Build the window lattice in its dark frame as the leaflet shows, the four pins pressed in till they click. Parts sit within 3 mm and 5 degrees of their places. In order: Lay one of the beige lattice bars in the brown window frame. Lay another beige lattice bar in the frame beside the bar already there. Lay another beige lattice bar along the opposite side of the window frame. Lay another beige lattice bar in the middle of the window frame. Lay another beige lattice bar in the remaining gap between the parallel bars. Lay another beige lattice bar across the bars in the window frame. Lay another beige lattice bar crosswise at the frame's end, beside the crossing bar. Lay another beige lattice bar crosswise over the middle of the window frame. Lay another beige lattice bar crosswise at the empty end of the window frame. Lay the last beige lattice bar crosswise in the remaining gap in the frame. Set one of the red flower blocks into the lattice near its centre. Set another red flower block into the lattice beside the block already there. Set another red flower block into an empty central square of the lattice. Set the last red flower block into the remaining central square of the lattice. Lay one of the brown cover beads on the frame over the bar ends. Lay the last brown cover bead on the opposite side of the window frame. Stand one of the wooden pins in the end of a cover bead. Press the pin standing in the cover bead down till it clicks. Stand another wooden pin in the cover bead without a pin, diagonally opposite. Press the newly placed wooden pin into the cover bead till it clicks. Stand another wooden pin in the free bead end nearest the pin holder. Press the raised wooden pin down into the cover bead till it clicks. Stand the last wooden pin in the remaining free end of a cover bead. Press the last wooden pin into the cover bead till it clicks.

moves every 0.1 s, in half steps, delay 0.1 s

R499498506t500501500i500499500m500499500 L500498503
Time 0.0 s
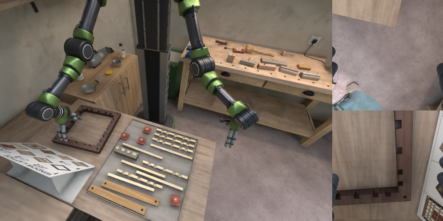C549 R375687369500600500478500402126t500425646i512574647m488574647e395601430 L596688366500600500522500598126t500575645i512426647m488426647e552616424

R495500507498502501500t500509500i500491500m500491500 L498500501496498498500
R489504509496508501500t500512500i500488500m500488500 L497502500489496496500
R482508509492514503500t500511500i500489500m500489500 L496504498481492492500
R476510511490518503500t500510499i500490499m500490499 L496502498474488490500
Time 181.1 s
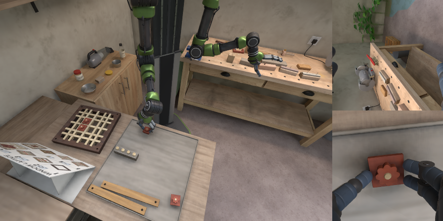C549 R476712388507600497594492467040t500471646i512528646m488528646e472634466 L677643470587542473460591512126t500575645i512426647m488426647e559635507

hold
Ri500495500m500496500
Ri500495500
Ri500501500m500496500
R498500501i500501500m500496501
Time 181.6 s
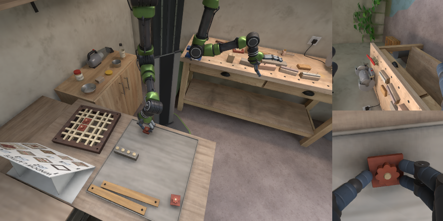C549 R476712388507600497594492467034t500471646i512522647m488522646e472634466 L677643470587542473460591512126t500575645i512426647m488426647e559635507

hold
Rm500496501
Rm500495500
Rm500494500
Rt500502499i500499500m500498499
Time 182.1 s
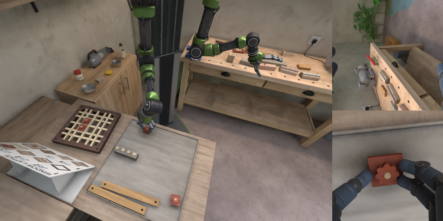C549 R476712388507600497594492467033t500471646i512523647m488518647e473634466 L677643470587542473460591512126t500575645i512426647m488426647e559635507

Rt500508498i500495499m500495498
Rt500514496i500490497m500491496
Rt500516495i500489496m500488495
Rt500512496m500488496
Rt500513496i500492498m500486496
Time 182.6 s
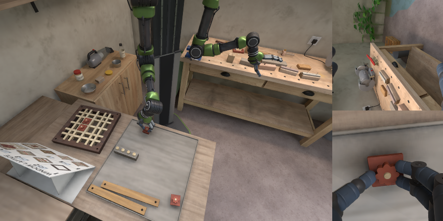C549 R476712388507600497594492467024t500477644i512518645m488517646e472634466 L677643470587542473460591512126t500575645i512426647m488426647e559635507

Rm500487496
hold
hold
R498488501
R496472501
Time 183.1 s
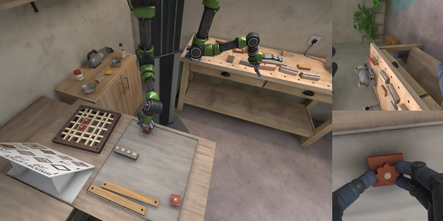C549 R476712388507600497594492467024t500477644i512518646m488517646e472634466 L677643470587542473460591512126t500575645i512426647m488426647e559635507

R484452500
R466442501
R430450501500498500500
R396468500501496502500
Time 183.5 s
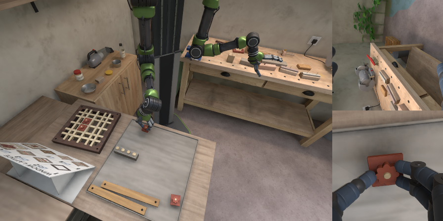C549 R474705388507600497594492467024t500477644i512518645m488517646e473633468 L677643470587542473460591512126t500575645i512426647m488426647e559635507

R374484497501496502500
R365494496500494503500
R362498496
R362500496501494504500
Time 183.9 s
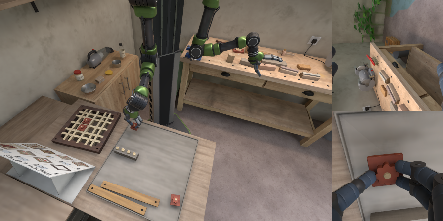C549 R455701388508600498595492469024t500477644i512517645m488517646e479633468 L677643470587542473460591512126t500575645i512426647m488426647e559635507

R361500497
R362500496501494504500
R362500499
R364500498501494504500
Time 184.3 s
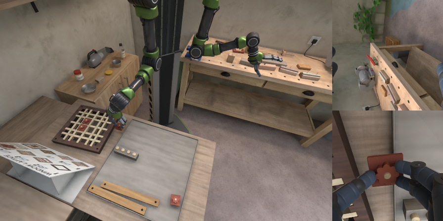C549 R431701387507600498596492472024t500477644i512517645m488517646e482635459 L677643470587542473460591512126t500575645i512426647m488426647e559635506

R361498497501494504500
R362498496
R368498497500496503500
R378500496500496503500
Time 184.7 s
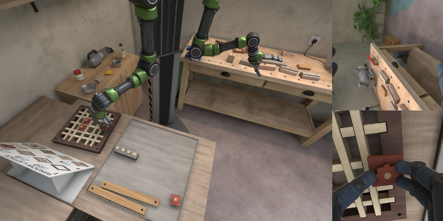C549 R408701386506600499597493475024t500477644i512517645m488517646e476636448 L677643470587542473460591512126t500575645i512426647m488426647e559635506

R399504498500496503500
R420508499500496503500
R449512499
R473514501
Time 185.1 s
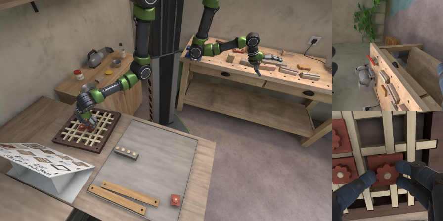C549 R389702385506600499597494477024t500477644i512517645m488517646e466635439 L677643470587542473460591512126t500575645i512426647m488426647e559635506

R488510501
hold
hold
hold
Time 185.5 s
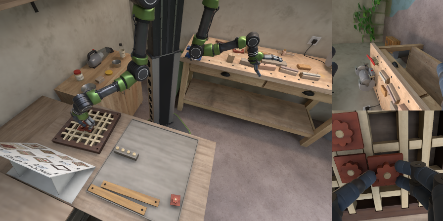C549 R385704385505600499597495478024t500477644i512517645m488517646e464634437 L677643470587542473460591512126t500575645i512426647m488426647e559635506

R501500502
R503502500498500501500
R503504500
R503506500
R503508500
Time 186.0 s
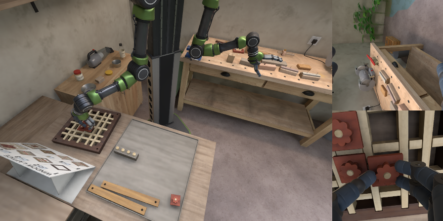C549 R385705385505600499597495478024t500477644i512517645m488517646e464634437 L677643470587542473460591512126t500575645i512426647m488426647e559635507

R501510502
R501512502
R500512503
R500512503
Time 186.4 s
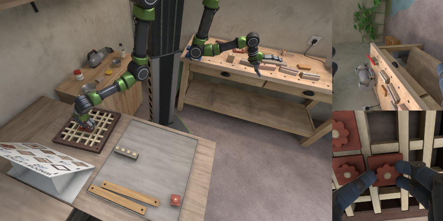C549 R386707385505600499597495478024t500477644i512517645m488517646e464634437 L677643470587542473460591512126t500575645i512426647m488426647e559635507

R500512503
R501510502
R501508502
hold
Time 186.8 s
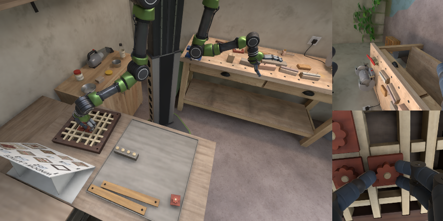C549 R386709385505600499597495478024t500477644i512518646m488517646e464634437 L677643470587542473460591512126t500575645i512426647m488426647e559635506

hold
R500498503
hold
hold
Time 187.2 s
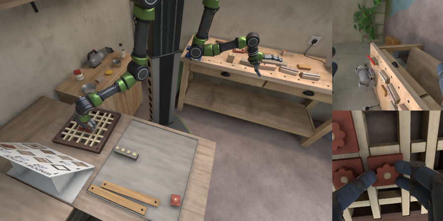C549 R386709385505600498597495478024t500477644i512517645m488517646e464634437 L677643470587542473460591512126t500575645i512426647m488426647e559635507

R500500500
Rt500511497i500494498m500488496
Rt500505499i500498499m500495498
Rt500499500i500501500m500501500
R498502501t500498500i500502500m500502500
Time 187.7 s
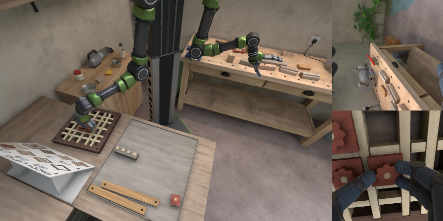C549 R386709385505600498597495478024t500476645i512517645m488517646e464634437 L677643470587542473460591512126t500575645i512426647m488426647e559635507

Rt500497500i500503500m500504500
Rt500496500i500504500m500505500
Rt500496500i500504500
Rm500505501
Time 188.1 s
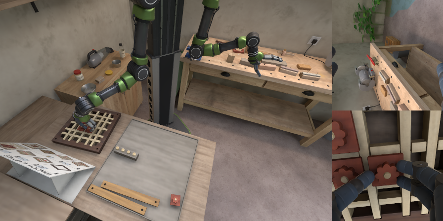C549 R386709385505600498597495478029t500473645i512520646m488519646e464634437 L677643470587542473460591512126t500575645i512426647m488426647e559635507

Rt500499500
R501496502m500504501
R501492502t500499500m500504501
R501482502m500504501
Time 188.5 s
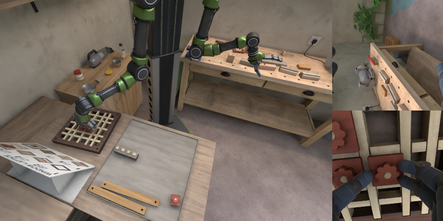C549 R386709385505600499597495478034t500472645i512523646m488523646e464634437 L677643470587542473460591512126t500575645i512426647m488426647e559635507

R501470502t500501500i500503500m500505500
R515462490500496500500t500501501i500503501m500503500
R534458476499488498500i500503501
R564464455499478498500t500500501i500502501
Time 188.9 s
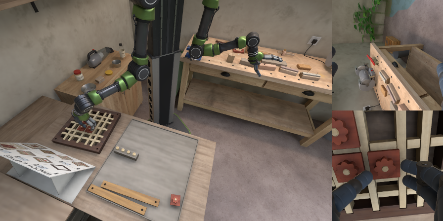C549 R387704384505600499598495479037t500472645i512525646m488527647e465634438 L677643470587542473460591512126t500575645i512426647m488426647e559635507

R586472438500468500500
R603480427500462500500i500501500
R609484422500460500500
R610482419499460498500i500501500
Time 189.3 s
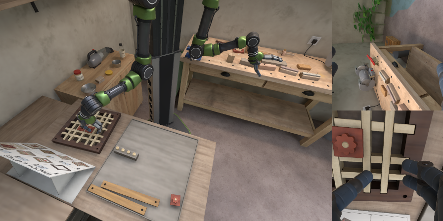C549 R402699373505600500600495498038t500472646i512527647m488527647e470635440 L677643470587542474460591512126t500575645i512426647m488426647e559635507

R610482419500462497500
R610480419500462497500
R610478419500460497500
R610478419498460497500
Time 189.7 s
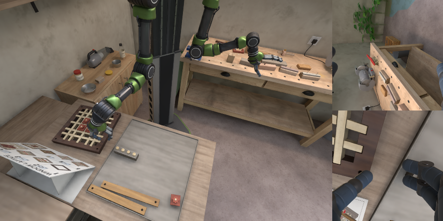C549 R421696359505600502598495521039t500472646i512527647m488527647e472635440 L677643470587542474460591512126t500575645i512426647m488426647e559635507

R610476419498460497500
R610476419499462498500
R610476419500462497500
R610476419500460497500
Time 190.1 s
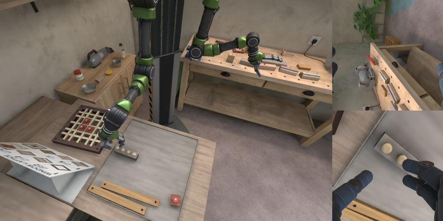C549 R440692344505600503590495544039t500472646i512527647m488527647e473635436 L677643470587542474460591512126t500575645i512426647m488426647e559635507

R608476421500460497500
R609474422499460498500
R609472422499462498500
R608472421499462498500
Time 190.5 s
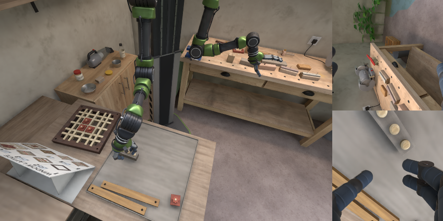C549 R459688330504600504577494564039t500472646i512527647m488527647e475633427 L677643470587542474460591512126t500575645i512426647m488426647e559635507

R608472421500462497500
R608472421500460497500
R608470421499460498500
R609470422499460498500
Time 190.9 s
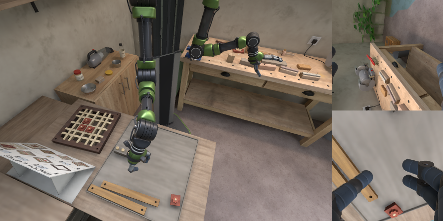C549 R479684316504600506560493580039t500472646i512527647m488527647e478630415 L677643470587542474460591512126t500575645i512426647m488426647e559635507

R608470423500462500500
R608470423500462500500
R606470422500462500500
R603470424499462498500
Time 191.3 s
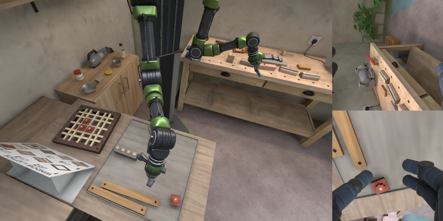C549 R498679303502600507539493592039t500472646i512527647m488527647e485623401 L677643470587542473460591512126t500575645i512426647m488426647e559635507

R599470428499464498500
R584474439499470498500
R569478451499476498500
R548488467499484498500
